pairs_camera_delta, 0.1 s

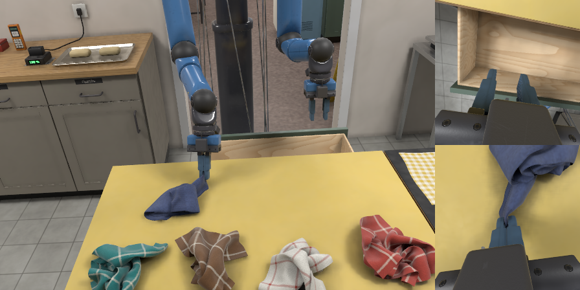R -40 92 1188, 0 99 11, -98 -2 19, 5. L 343 -99 1325, 7 90 42, -100 6 5, 34. Base. Camera 1547, -7 -84 -54

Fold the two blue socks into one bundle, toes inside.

R: position x=+0 y=-12 z=+7 rotation rx=-3.8 ry=-3.7 rz=-1.2 grip=-5 | L: position x=+0 y=-2 z=+1 rotation rx=-0.2 ry=+0.0 rz=+0.0 | base forward=+0 left=+0 turn_left=+0.0
